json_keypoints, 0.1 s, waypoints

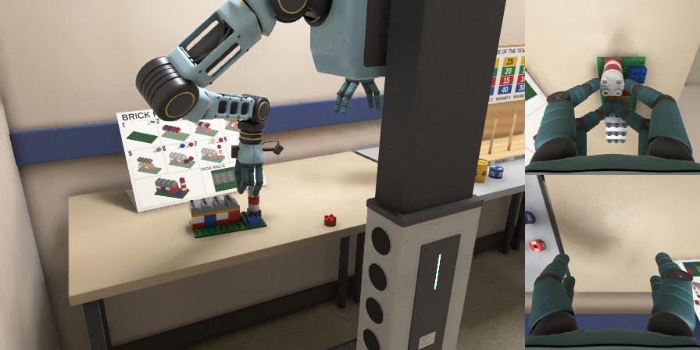R 367 -186 257, 0 0 -100, 0 100 0, 112, tips 19 -66 131, 19 66 131, -19 66 131, -19 -66 131. L 284 229 87, 3 9 -100, -99 14 -2, 25, tips 18 20 130, 19 -21 131, -19 -5 126, -19 6 126. Base. Camera -667 616 510, 85 -39 -35, -42 -91 -2
{"right": {"points": [366.8, -186.4, 376.5, 366.7, -251.9, 256.4, 366.8, -120.2, 256.7], "thumb": [18.6, -65.8, 131.2], "index": [18.6, 65.7, 131.2], "middle": [-18.6, 65.7, 131.2], "ring": [-18.6, -65.7, 131.2]}, "left": {"points": [280.0, 218.5, 207.0, 261.7, 232.0, 87.0, 306.1, 225.7, 87.9], "thumb": [18.2, 19.9, 130.0], "index": [18.6, -21.2, 130.9], "middle": [-18.6, -4.8, 126.0], "ring": [-18.6, 5.6, 125.9]}, "base": [0.0, 0.0, 0.000]}

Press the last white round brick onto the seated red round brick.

{"right": {"points": [366.7, -186.0, 376.6, 366.7, -251.5, 256.4, 366.7, -119.9, 256.7]}, "left": {"points": [280.7, 218.4, 198.0, 268.6, 230.8, 78.3, 298.5, 226.9, 78.7], "thumb": [18.7, -1.8, 121.2], "index": [18.6, 14.1, 112.5], "middle": [-18.6, 13.6, 114.9], "ring": [-18.6, -12.8, 114.8]}, "base": [-0.2, -0.3, 0.000]}
